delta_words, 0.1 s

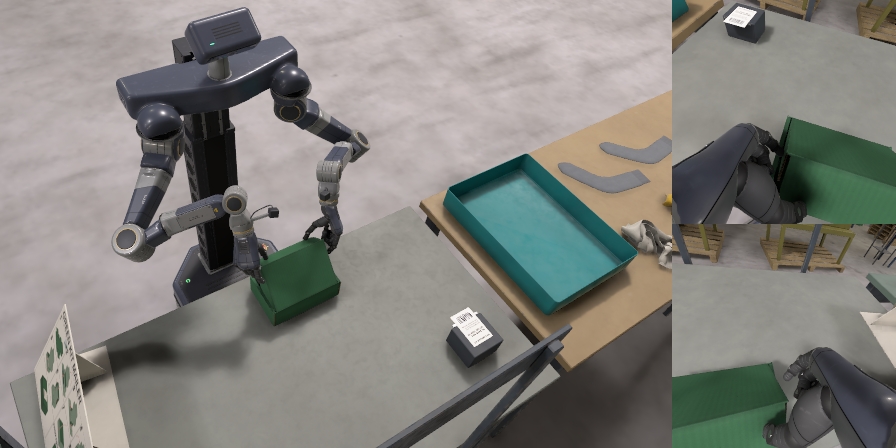R -86 1346 912, 35 92 16, -3 19 -98, 40, tips 15 9 124, 15 85 125, 6 44 74, -10 40 66, -22 39 60. L 70 1384 1039, -55 75 -37, -82 -41 39, 43, tips 16 -7 124, 15 -86 125, 6 -44 74, -10 -41 66, -21 -39 60. Base. Camera 1528, 7 77 63, 100 -9 0

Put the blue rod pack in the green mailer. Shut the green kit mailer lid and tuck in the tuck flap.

R right 10 down 5 away 5 tipnear 1 ccw 6 tipleft 3 open 1t500500500i500500500m500500500r500500500l500500500 L right 2 down 1 away 2 cw 1 close 1t499498500i501499500m500500500r500500500l500500499
